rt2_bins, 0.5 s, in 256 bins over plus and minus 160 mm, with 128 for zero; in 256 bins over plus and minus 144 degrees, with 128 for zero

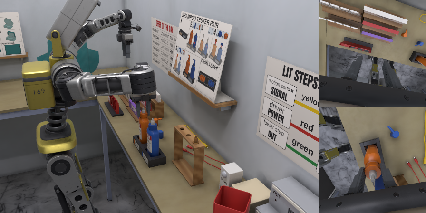R 360 -133 178, 1 0 -100, 100 0 1, 35. L 389 252 353, 0 0 -100, 7 -100 0, 48. Base. Camera -17 -1375 793, 31 86 -41, 94 -35 0

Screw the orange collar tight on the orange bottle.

0 128 128 128 128 128 71 204 128 128 128 128 128 128 143 128 128 128
